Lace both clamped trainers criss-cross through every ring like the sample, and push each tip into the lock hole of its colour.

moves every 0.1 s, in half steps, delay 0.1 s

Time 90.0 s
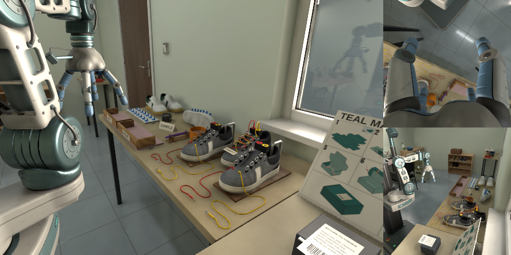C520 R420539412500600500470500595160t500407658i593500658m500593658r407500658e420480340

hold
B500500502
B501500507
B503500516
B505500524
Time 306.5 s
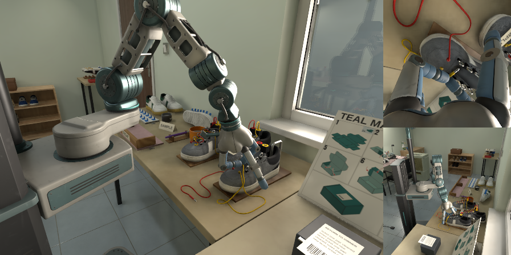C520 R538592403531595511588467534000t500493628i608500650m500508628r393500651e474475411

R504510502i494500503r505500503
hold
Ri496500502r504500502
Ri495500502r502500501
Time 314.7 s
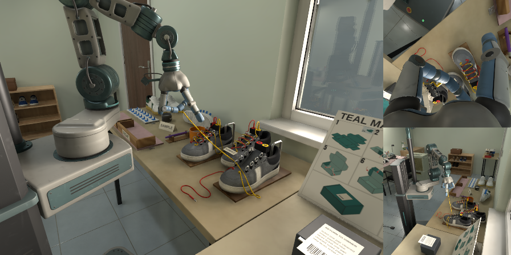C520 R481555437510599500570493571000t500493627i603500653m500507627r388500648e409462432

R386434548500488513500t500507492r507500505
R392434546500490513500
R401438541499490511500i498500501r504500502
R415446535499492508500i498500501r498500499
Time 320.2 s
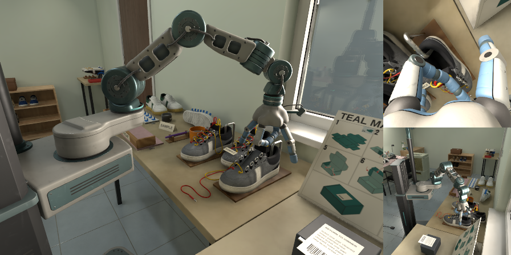C520 R560581417499600500425500433000t500493627i598500656m500507627r403500656e495488422

Rt500492500i508500496m500509500r492500496
Ri515500491r483500490
Ri515500491r482500489
Ri514500490r484500489
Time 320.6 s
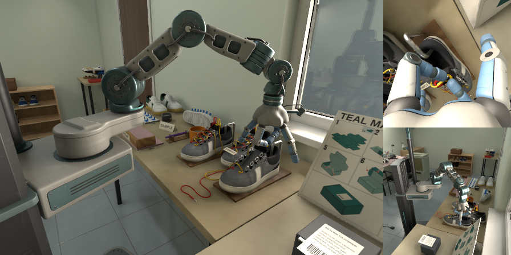C520 R560581417499600500425500433010t500486627i604500653m500514627r396500653e495488422

R497500505i512500491r488500491
R489502512i510500492r492500493
R483502520r495500496
R480500522i504500497
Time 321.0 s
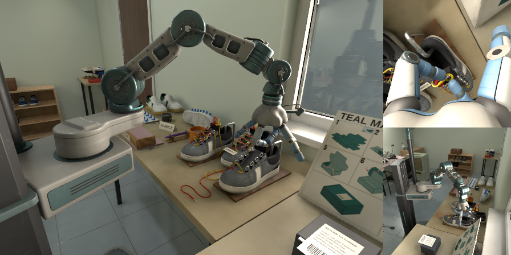C520 R560581418500600500425500433013t500484627i620500642m500516627r379500641e494487423

R484500516
R491502508r499500499
hold
R500500500
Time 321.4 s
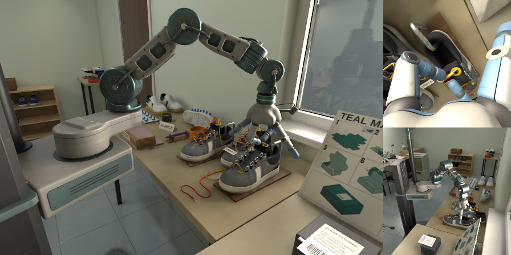C520 R556582422500600500425500433013t500484627i624500638m500516627r376500638e491486425

Rt500500501m500500501
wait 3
Rt500505500m500495500
hold
Rt500505500m500495500
Rt500505500m500495500
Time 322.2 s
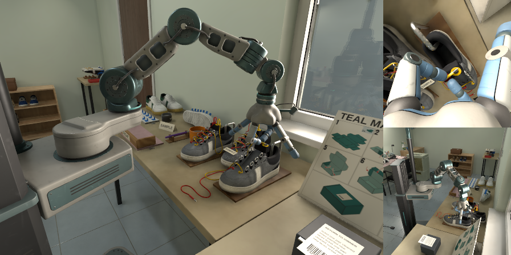C520 R556581422500600500425500433006t500488627i624500638m500513627r376500638e491486425

Rt500505500m500495500
Rm500495500
Rt500501498m500498497r501500501
Rt500502498i498500502m500496497r503500503
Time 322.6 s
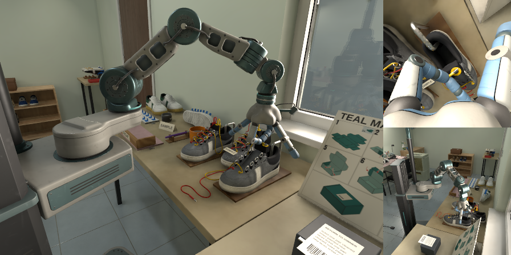C520 R556581422500600500425500433000t500493628i624500638m500509628r376500638e491486425

R500500500t500503498i496500503r504500503
R500492500i496500503r504500503
R489490493503500495500i496500503m500496497r503500503e479492497
R473494483511498488500t500503497i494500505r506500505
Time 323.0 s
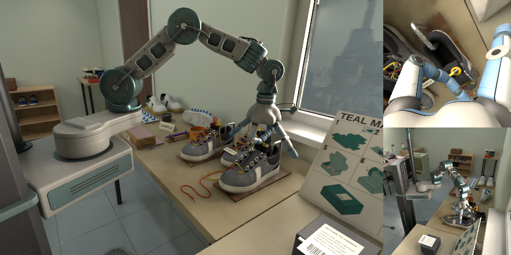C520 R556581422499600500425500433000t500493628i620500641m500508628r380500641e491486425

R449506470522494479500m500495496r507500505
R430520457532494470500i494500505m500494495r504500503
R424530456535494470500i494500504r504500503
R435534466529492473500t500504496i496500503m500493494r506500504
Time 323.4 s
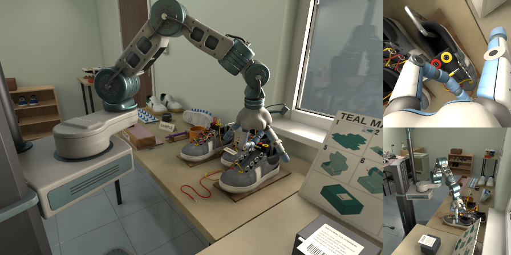C520 R547582416514598514429520432000t500493628i615500646m500508628r386500646e479479418

R462536480520492480500
R489536493509494489500t500505495i496500502m500493493
R504530499502494496500i497500502m500492493r505500503
R507520502i496500502m500492492r506500503
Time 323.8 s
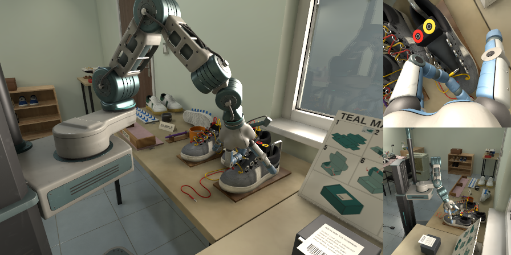C520 R539589412527591530437540434000t500493628i610500649m500508628r391500650e474479408

R506508500t500506495i495500503m500491492r506500503
R503504500t500506494i495500503m500491491r506500503
Ri494500503r505500503
hold
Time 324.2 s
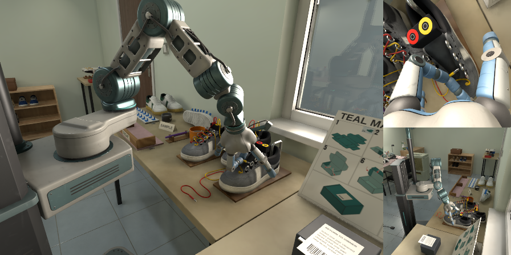C520 R540592412527591530439541432000t500493628i605500652m500508628r398500653e476481408

Ri496500502r503500502
Ri496500502
hold
hold
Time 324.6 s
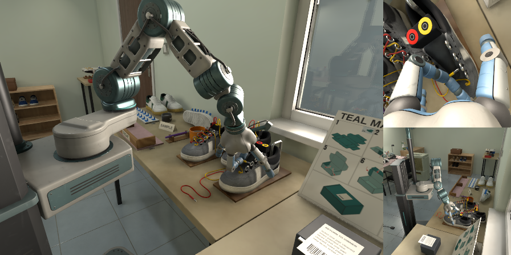C520 R540592412527591530438541432000t500493628i600500655m500508628r402500656e476481408

R506498498501504502500
R509498495504508502500
R514498491505514503500
R517498489505518503500
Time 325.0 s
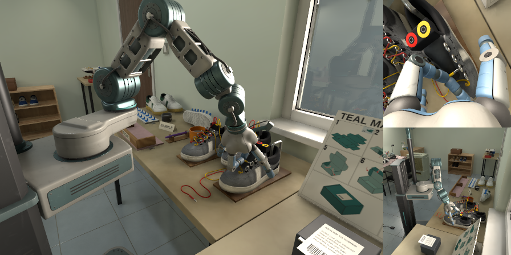C520 R541592412527591531436541435000t500493628i598500656m500508628r402500656e477481407

R517500489505520503500
R514500488505520503500
R511500488505518503500
R511500491504516502500
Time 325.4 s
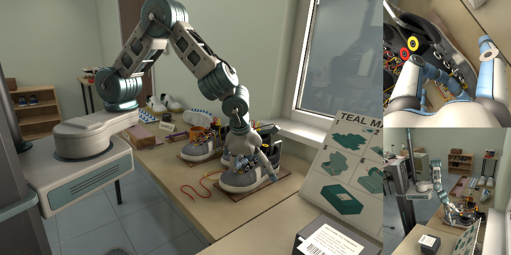C520 R544592409529591531427541446000t500493628i598500656m500508628r402500656e479482405

hold
R502500499
R499500498500500500500
hold
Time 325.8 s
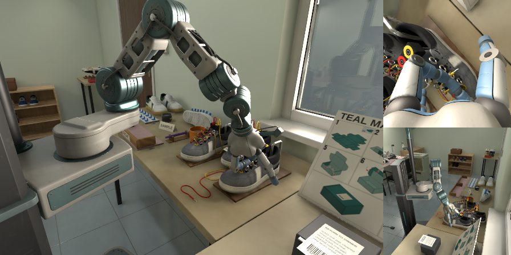C520 R546592408530590530423542452000t500493628i598500656m500508628r402500656e479482405

R500500500
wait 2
Rt500504496m500494494
Rt500501499m500498499
Rt500498500m500502500
Rt500496500m500504500
Rt500492500i503500498m500507500r497500498
Rt500491500i514500492m500507500r486500492
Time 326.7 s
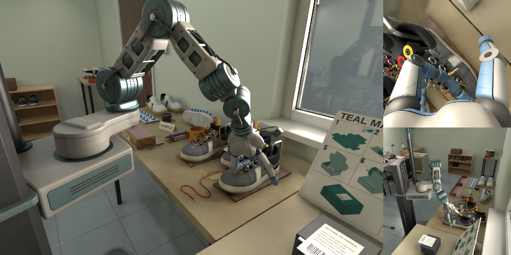C520 R546592408530590530423542452000t500491628i598500656m500510628r402500656e479482405

Rt500492500i515500491r482500489
Rt500494500i515500491r483500489
R500498500i513500491r487500490
R497490497i511500491r491500492
